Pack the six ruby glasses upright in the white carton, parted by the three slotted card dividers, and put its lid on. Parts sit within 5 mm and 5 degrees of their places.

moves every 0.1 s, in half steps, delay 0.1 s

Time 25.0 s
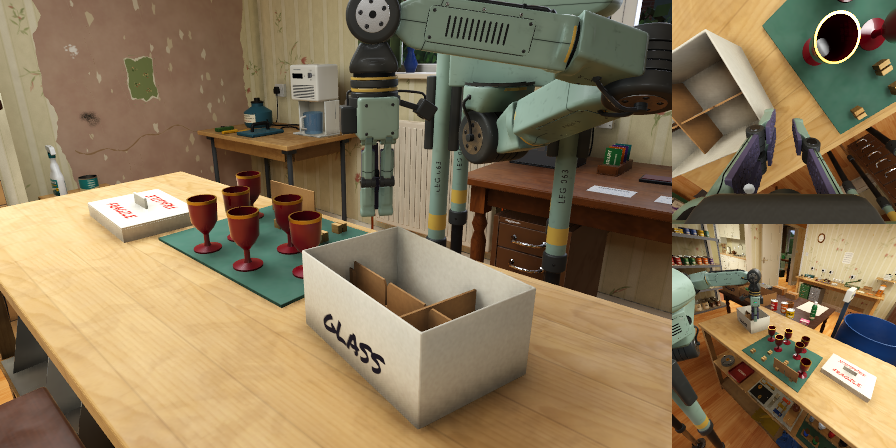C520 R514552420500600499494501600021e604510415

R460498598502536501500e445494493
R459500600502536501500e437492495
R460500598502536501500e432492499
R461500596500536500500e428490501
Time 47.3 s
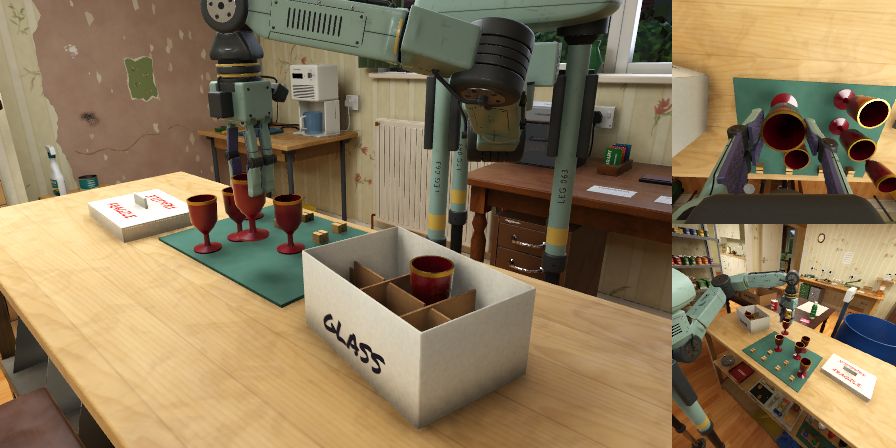C520 R469545431500600500426500567050e555506419

R563454422500468500500e561478494
R566464421501468498500e558484495
R567472419499468497500e558488495
R567480419498468499500e555492495
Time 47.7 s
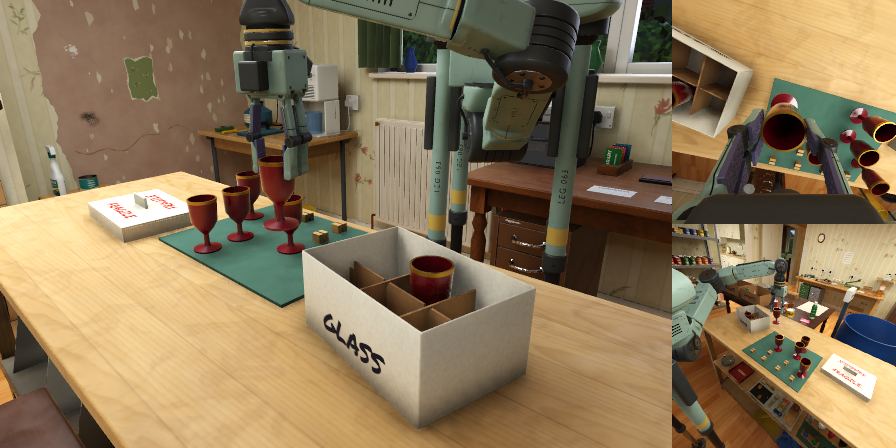C520 R483536415500600501412499548050e568502418

R569486416498468499500e557496496
R567490419500470500500e550498497
R559494427500478500500e542498498
R548498441500488500500
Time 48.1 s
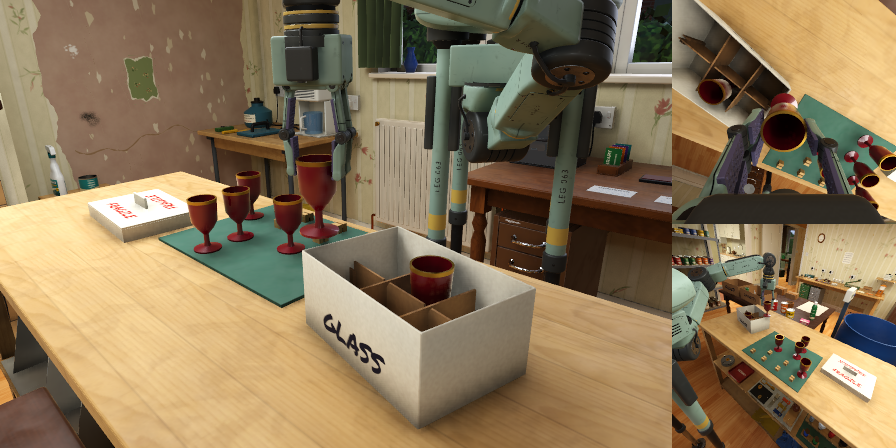C520 R498533397499600500404499527050e580501417

R531500463
R517500480
R507498493
R502498497
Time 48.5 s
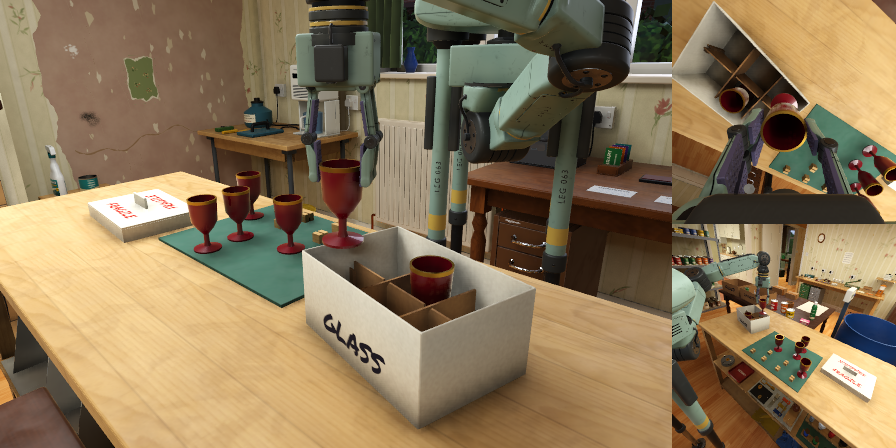C520 R504533390499600500403499524050e585502417

hold
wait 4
R499500502
hold
hold
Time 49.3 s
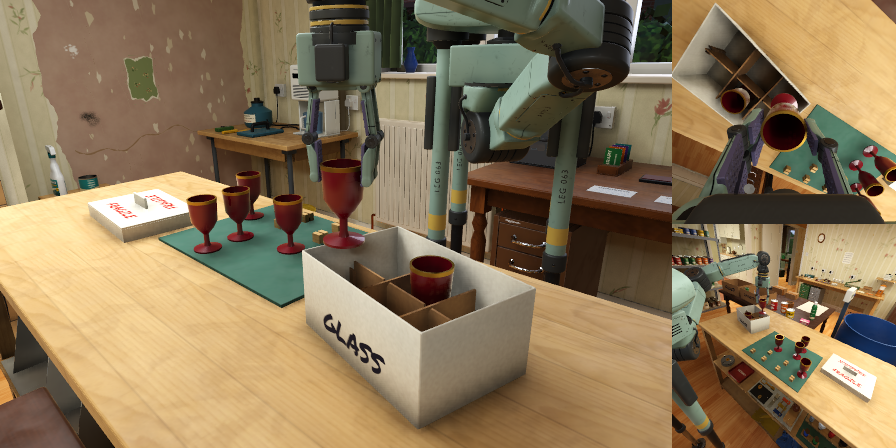C520 R504533390500600500403500524050e585502417

hold
R500534500
R500570500
R500594500e521538483
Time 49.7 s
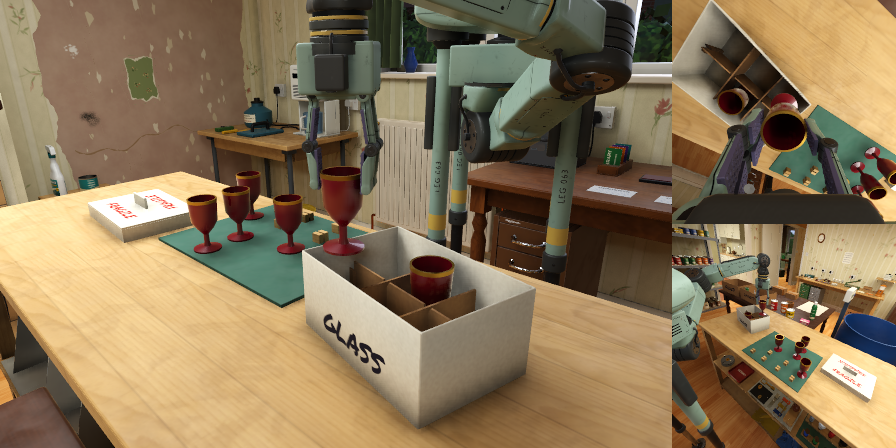C520 R504537390500600500403500524050e586503416

R500596500e520538484
R502578501500500500500e515532488
R500554500e508524491
R500540500e506516494
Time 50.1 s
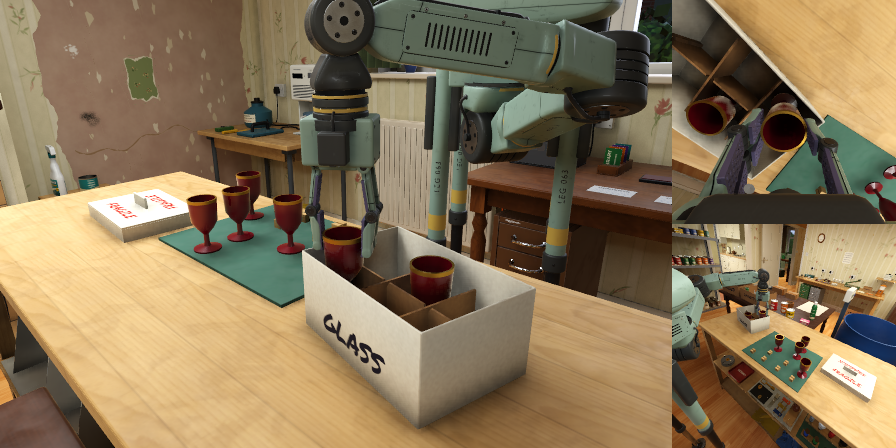C520 R504556390500600500403500524050e590511413

R500536500
R500524500
R500512500
hold
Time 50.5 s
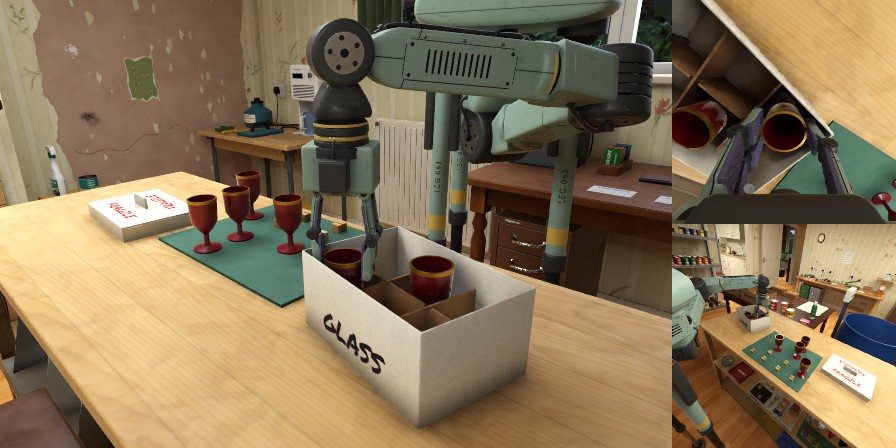C520 R504563390500600500403500524050e591514411

R500502500
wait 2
R500502500500500500510
R500502500500500500508
hold
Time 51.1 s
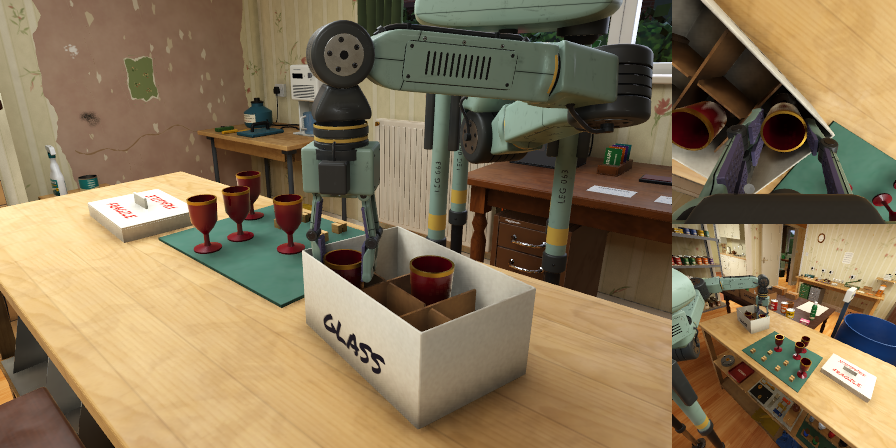C520 R504563390500600500403500524051e591515411

hold
R502480501
R500446504
R490434527500498500511
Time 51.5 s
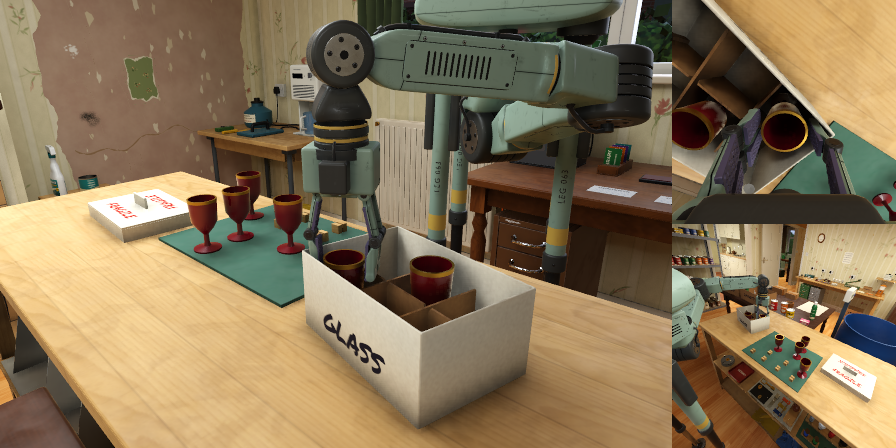C520 R504562390500600500403500524058e591514411

R476448563500492500500e482464512
R467466591500482500500e479462515
R464482603500472500500e477466514
R463492605500466500500e468486505
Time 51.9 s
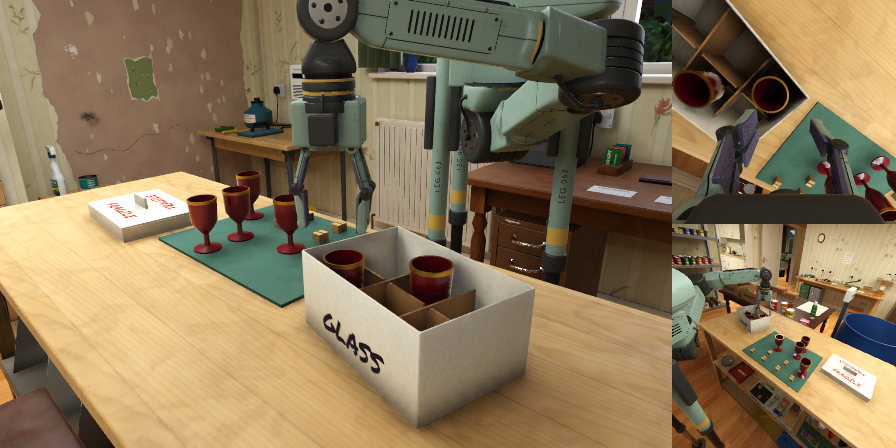C520 R500550402500600500401500517069e588507414

R463496602501464498500e460500500
R460498605503462499500e455496504
R463502605502462501500e450504501
R464506608500462500500e444506502
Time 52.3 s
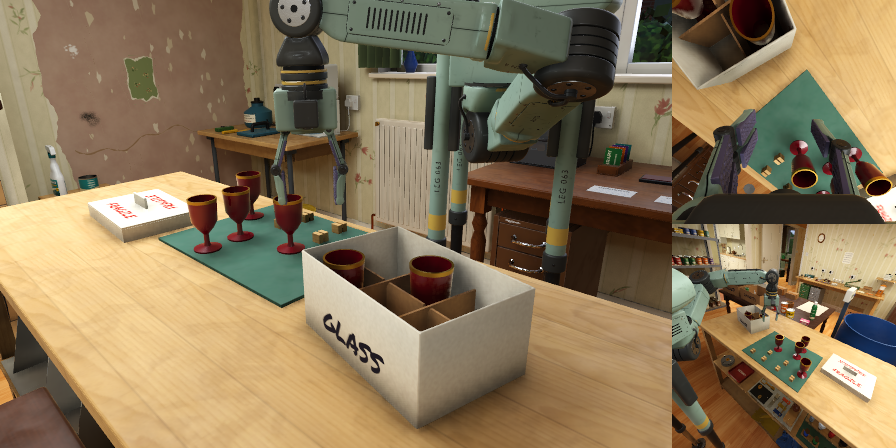C520 R491549424500600500400500491069e579504415

R463510602500464500500e437514502
R464510596502470501500e438510507
R472510580502482501500
R480506561502492501500
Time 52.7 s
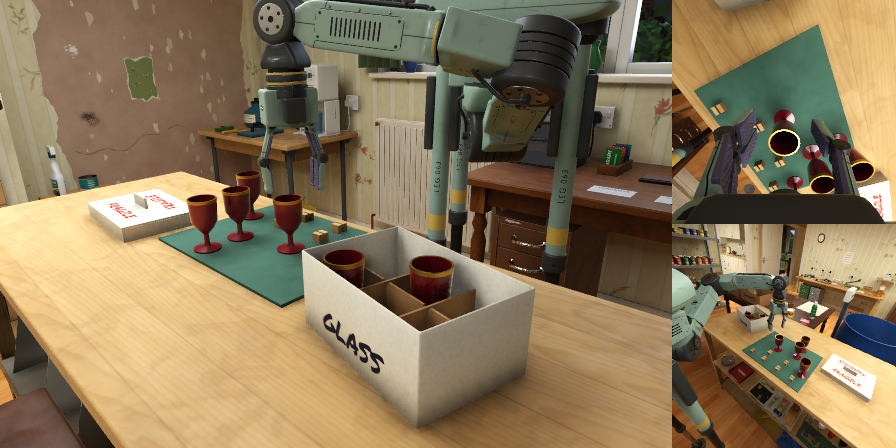C520 R483551446500600499406500465069e566506416

R488504537
R492502516
hold
R500500500
